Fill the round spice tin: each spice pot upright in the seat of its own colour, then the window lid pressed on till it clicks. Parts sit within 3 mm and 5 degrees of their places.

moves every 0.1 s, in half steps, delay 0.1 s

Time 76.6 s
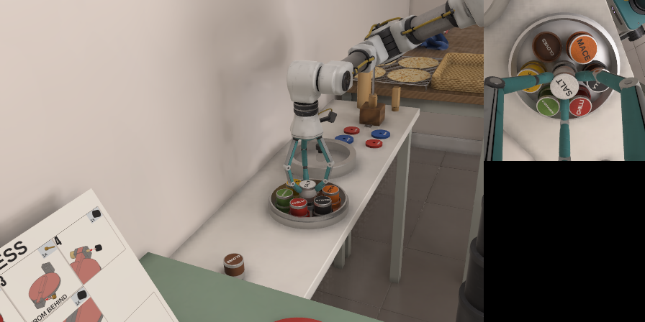C526 R530666540499600500502500400038t500475699i523512699m478514699e595593606

R501520498
R501512498
Rm516489494
hold
hold
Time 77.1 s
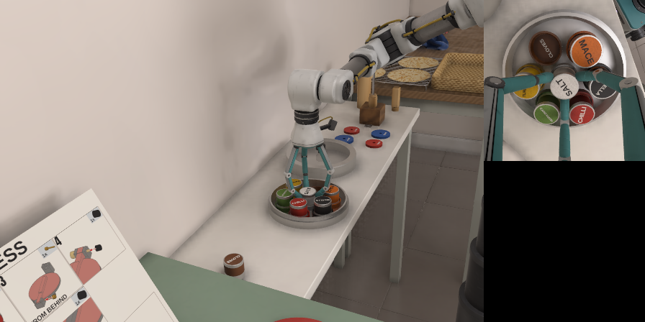C526 R530670541499600500502500400038t500475699i523512699m478513699e595594606

R501500498t500506499i491495498m508495498
Rt500501500i500500501m500501500
Rt500499500i501500500m499501500
Rt500498500i501501500m499501500
Rt500498500i502501499m499501500
Rt500498500m498501500
Rt500497500i503502500m497501500
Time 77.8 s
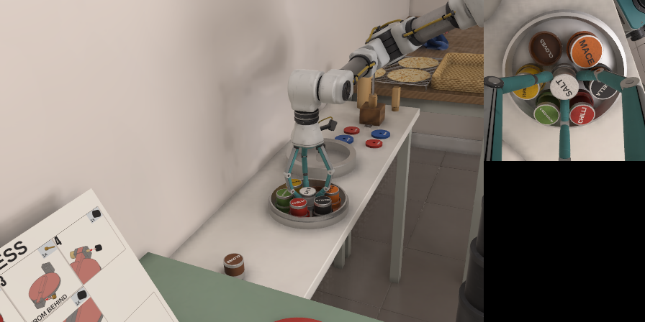C526 R530670541499600500502500400045t500471699i525514699m475515699e595594606

Rt500497500i503502500m497501500
Rt500497500
Rm498501500
R500488496
R500470496
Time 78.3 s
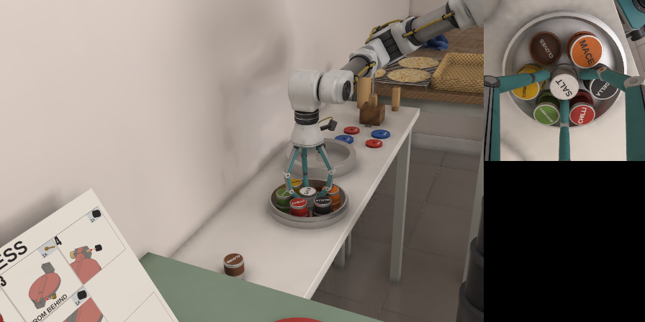C526 R530670541499600500502500400052t500468699i528516699m472517699e595594606

R489452481
R469442456
R448446426498500499500
R432458402497500501500
R424470389
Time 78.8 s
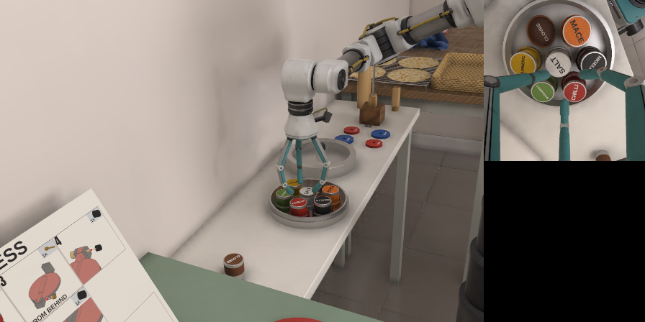C526 R523660531499600499502499400052t500468699i528516699m471517699e585591598

R420480384496500502500
R418486383
R419492386
R420496384498500503500
R420500384498500503500
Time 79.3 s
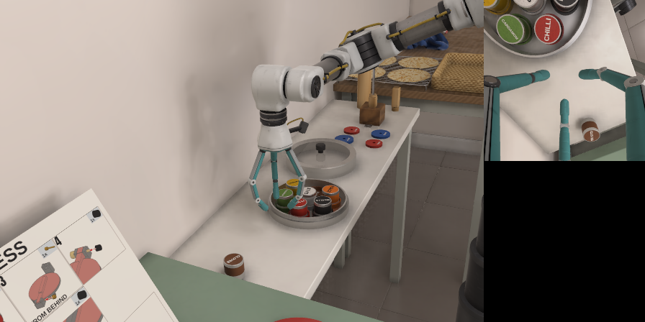C526 R506658507499600497502497400052t500468699i528516699m471517699e569589575

R420502384
R420506387496500502500
R422510391
R429512400497500505500
R441514415
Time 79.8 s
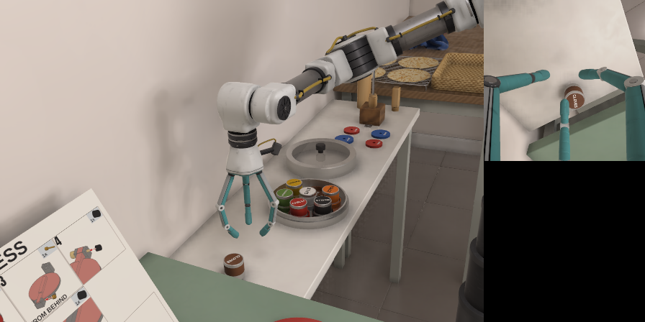C526 R489660483499600495502495400052t500468699i528516699m471517699e560585546

R457516437498500503500
R474514462
hold
R497502493
hold
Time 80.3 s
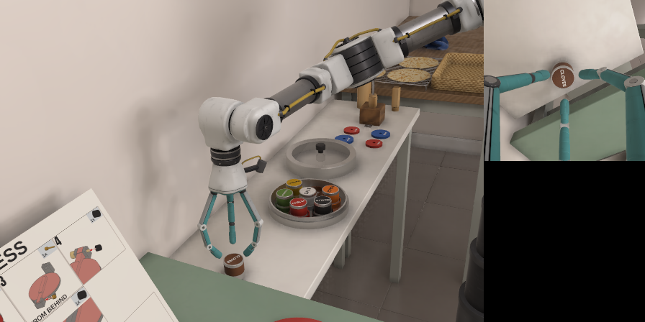C526 R482662475498600494502494400052t500468699i528516699m471517699e559583533

hold
hold
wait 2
R503498502
hold
R503498502
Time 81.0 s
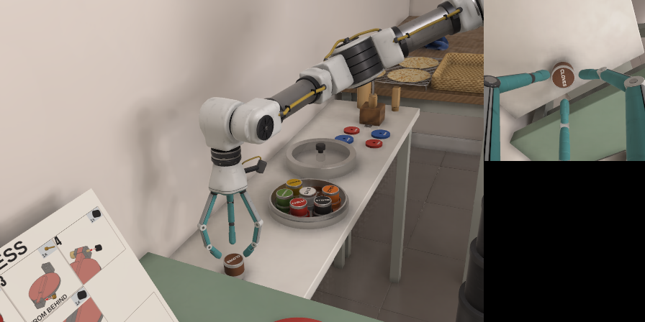C526 R483662475497600494502494400052t500468699i528516699m471517699e559583533

hold
hold
hold
R503516499
R503534499501500503500
R503546499e503512488
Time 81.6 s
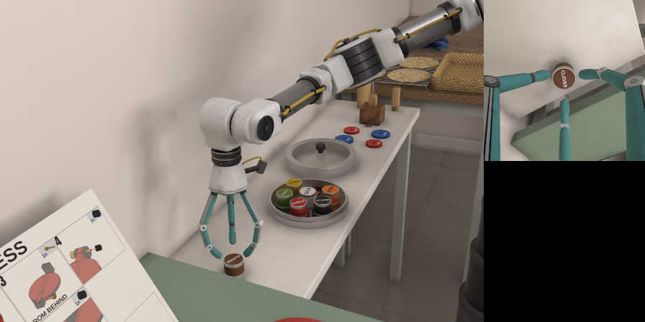C526 R483665475497600494502494400052t500468699i528516699m471517699e559584533

R501542498
R501526498
hold
hold
hold
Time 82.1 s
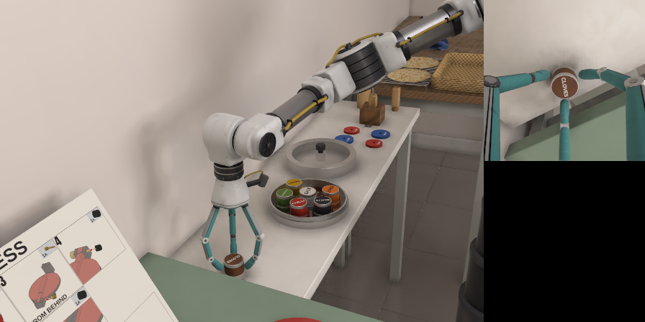C526 R483671475496600494502494400052t500468699i528516699m471517699e560586532

Rt500502500i498499500m502499500
Rt500504500i496498500m503498500
Rm503498500
Rt500504500i496498500m503498500
Rt500504500i496498500m503498500
Rt500504500m503498500
Rt500499500i500501500m500500501
Rt500504499i494496498m507496498
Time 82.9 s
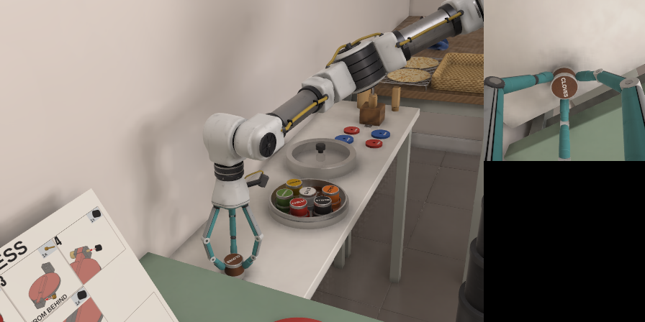C526 R483671475496600494502494400042t500473699i523514699m475515700e560586532

Rt500510497i487492496m514492496
Rt500514496i482490494m517490494
R503496502i483491495
R509484508
R518470521
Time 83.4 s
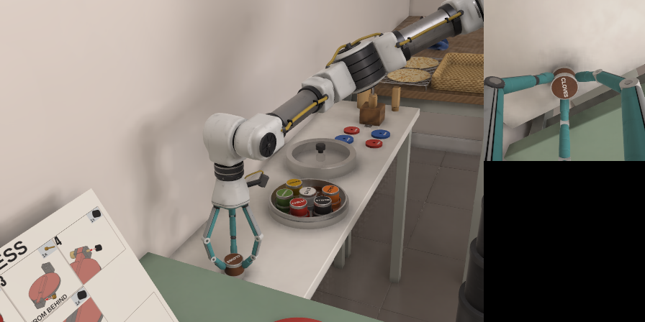C526 R483670475496600494502494400038t500475698i522513699m477514699e560586533

R534458548
R551452573
R567456595
R577462606499500497500
R582468609
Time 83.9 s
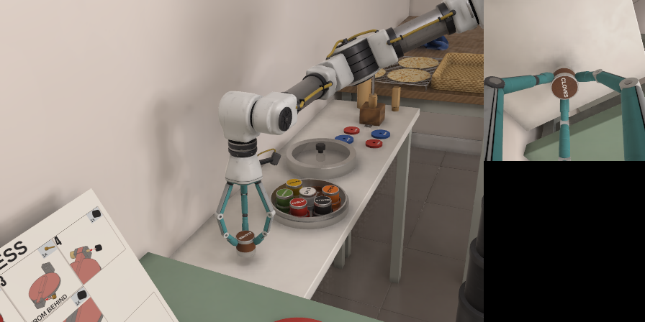C526 R493662490495600494502494400038t500475698i522513699m477514699e563589558

R584472610
R583476612e555502630
R581478611501498498500
R581482611
R581484611
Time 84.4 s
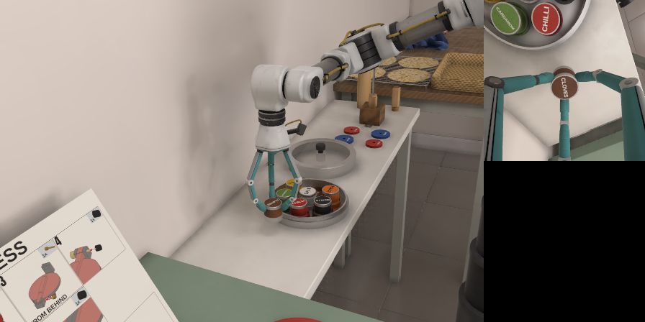C526 R510657514496600494503494400038t500475698i522513699m477514699e575590586

R581486611
R581488611
R582490609
R582494609502500497500
R576496603
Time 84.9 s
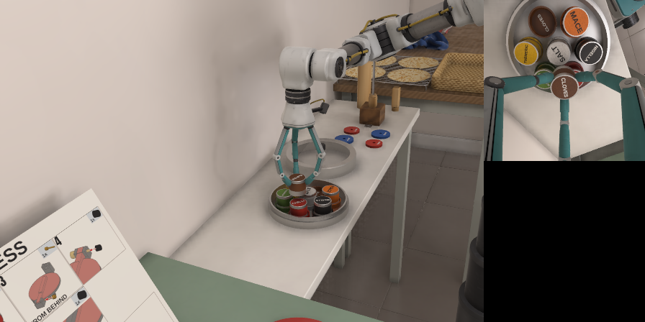C526 R527655539496600494503494400038t500475698i522513699m477514699e594589608

R568500594
R552504571i483492495m516490495
R538508548
R520508525
hold
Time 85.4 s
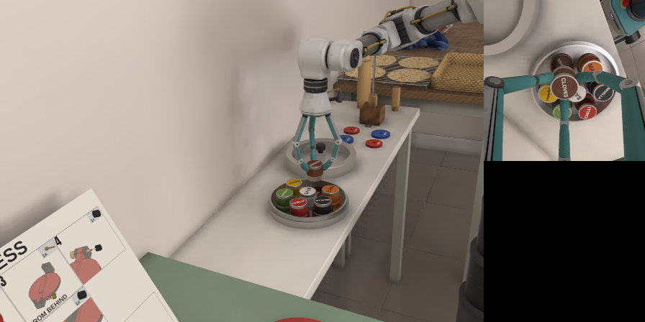C526 R538656554497600494503494400038t500475698i521513699m477513699e608587618

R503500499
hold
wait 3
R499496494
hold
hold
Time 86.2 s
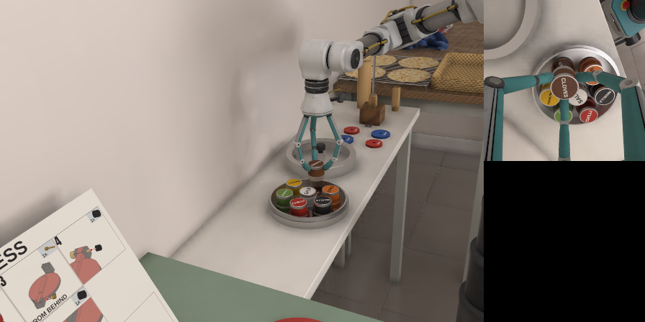C526 R538657554498600495503495400038t500475698i521513699m477513699e608587618

hold
R501498498
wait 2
R501514498t500511497i483491495m517491495
R503530499
R503546499499500502500
R504552498
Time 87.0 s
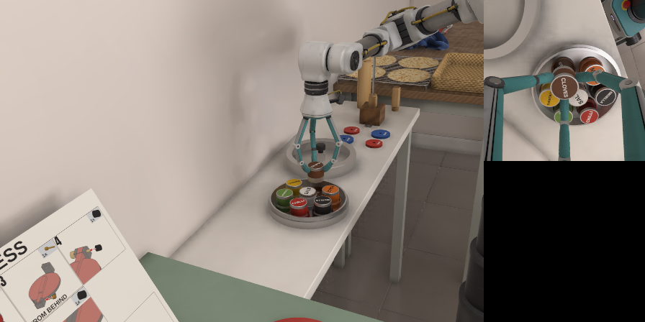C526 R537660554498600495503495400038t500475698i521513699m477514699e609588618

R502546497
R501536498
R501526498
R501520498
R502512497
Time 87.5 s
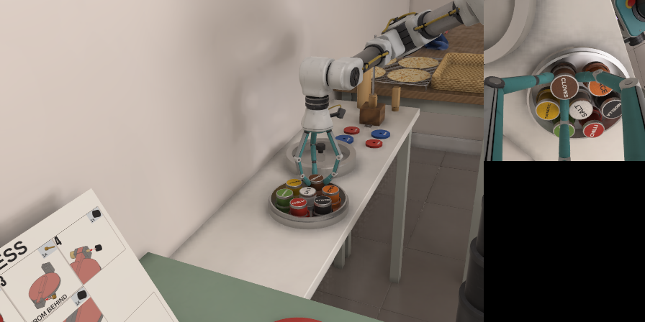C526 R538669554497600494503494400038t500475698i521513699m477514699e610592616

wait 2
R501500498t500509498i487493496m513494496
Rt500503499i496498499m504498499
Rt500499500i501500500m499500500
Ri501501500m499500500
Rt500498500i501501500m499501500
Rt500498500i502501500m498501500
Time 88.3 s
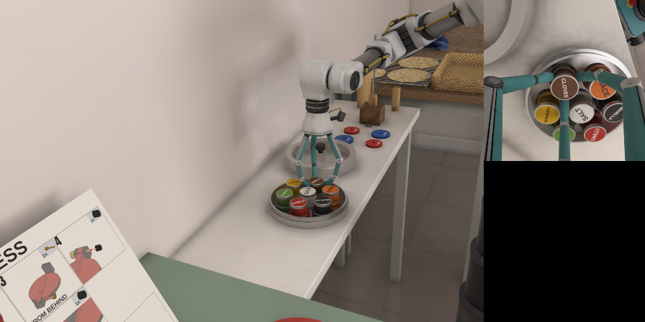C526 R538670554497600494503494400043t500473698i524514699m475515699e610592616

Rt500496500i503501500m497502500
Ri503502500m498501500
Rt500497500i503502500
Rt500498501m499500500
R501494498
R501482498t500499501
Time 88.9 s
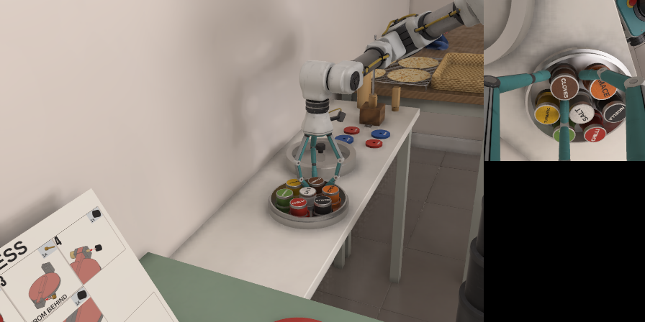C526 R538670554497600494503494400052t500468699i528516699m472516699e610592616

R502466501
R507450523501500498500
R513444551503500499500i501500501e524458532
R518448583504500498500e543448544
R523458605504500498500
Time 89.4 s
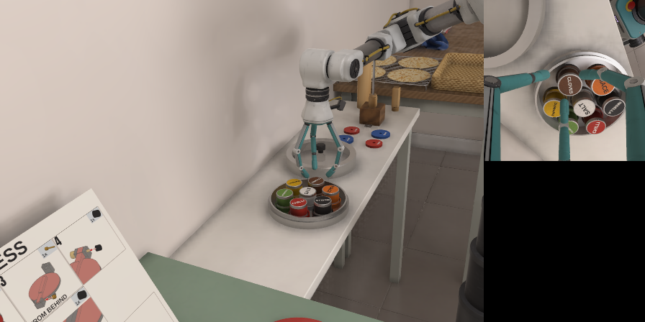C526 R539661561497600495503495400053t500467700i529517700m472516699e613586621

R524468615504500498500
R524478618504500498500
R526484619505500496500
R524488618507500497500
R523494609
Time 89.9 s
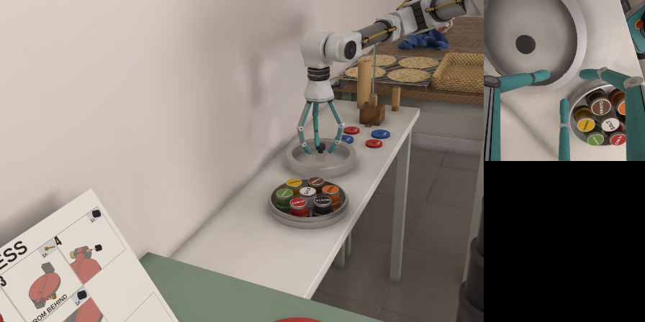C526 R544657587499600498503498400053t500467700i529517700m472516699e626578629

R521498594
R516504572503500499500
R512506548
R507506526503500499500
hold
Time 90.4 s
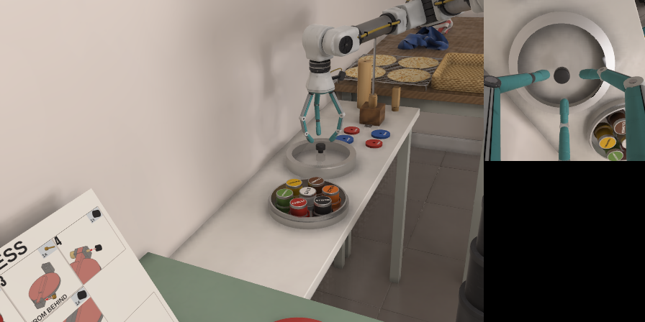C526 R547658602500600500503500400053t500467700i529517700m472516699e634574631

hold
hold
hold
R500514496
R500530496
R500540496
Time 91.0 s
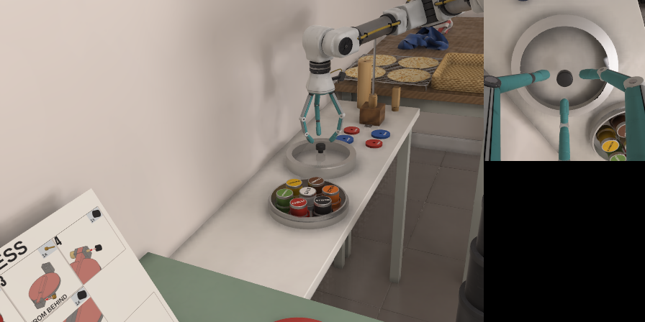C526 R547660603500600500503500400053t500467700i529517700m472516699e633575631

R501538498
R501524498
R502512497
hold
hold
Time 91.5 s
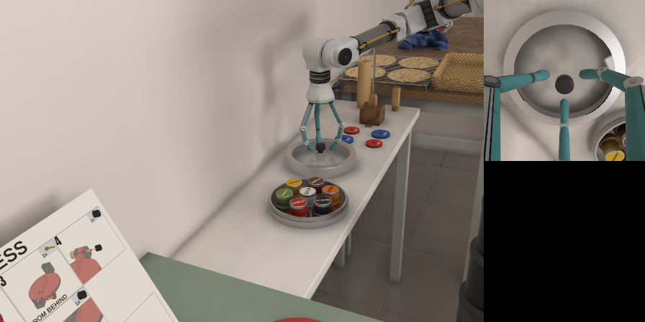C526 R547666603500600500503500400053t500467700i529517700m472516699e633577630

hold
Rt500503500i497498500m502499501
Rt500509500i492495500m507496501
Rt500512500i489494500m510494500
Rt500512500i489494500m511494500
Rt500503499i496498499m505497499
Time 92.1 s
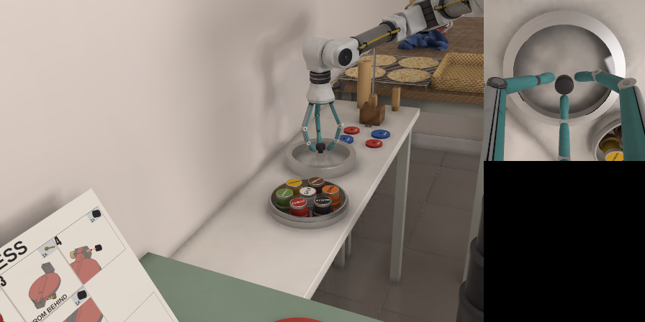C526 R547666603500600500503500400029t500480700i518510700m481511700e633578630

Rt500512496i485491494m515491494
Rt500522491i473484487m528484487
Rt500529488i464479482m536479482
R500494496t500528489
R500478493
R497460486i466480483
